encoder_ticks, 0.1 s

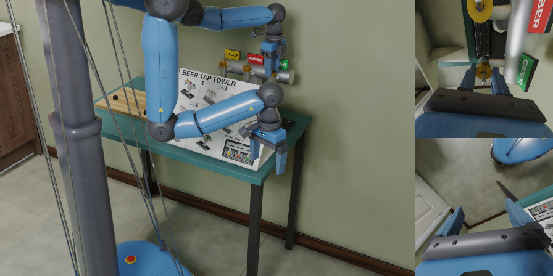R joints 41 -10 125 0 -113 -41, 290 -400 186, 1 -1 -100, 0 100 -1, 94. L joints -24 60 31 0 -91 -59, 673 -52 271, 0 0 -100, 99 12 0, 35. Torso joints 771. Base. Camera -616 -1202 969, 55 66 -50, 76 -64 -1
2519,1930,3469,2048,757,1576,94,1772,2729,2406,2050,1010,1378,35,771,0,0,2048

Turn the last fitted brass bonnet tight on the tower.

2520,1930,3469,2049,757,1576,94,1772,2730,2403,2050,1010,1038,0,771,0,0,2048
